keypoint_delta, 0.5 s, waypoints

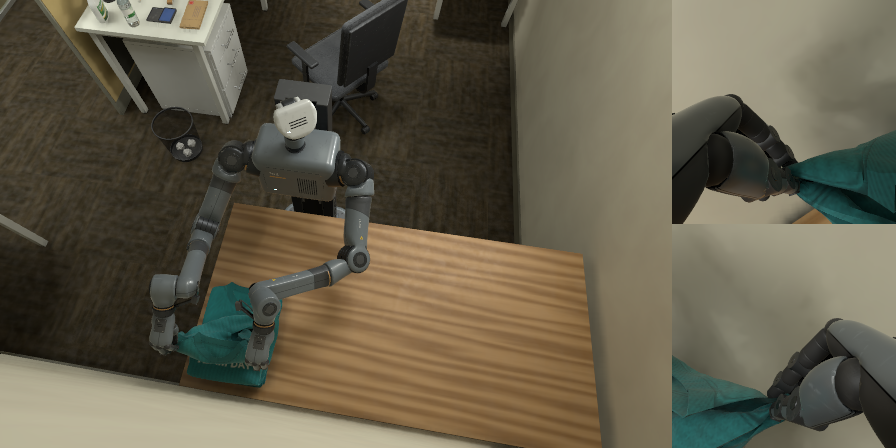R -517 1310 172, -4 98 -20, -16 -21 -97, 0, tips 14 40 125, 24 53 125, 6 55 127, -13 48 121. L -247 1312 128, -3 98 -21, 18 21 96, 0, tips 16 -41 125, 24 -55 126, 6 -52 127, -13 -48 121. Base. Camera 1557, 0 91 41, 100 0 0

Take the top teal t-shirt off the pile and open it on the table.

R514315566488481431488465427t508538482i498479490m500485492r500501500 L534317563486478426487466431t505461480i498522489m500515492r500500500 B500500500
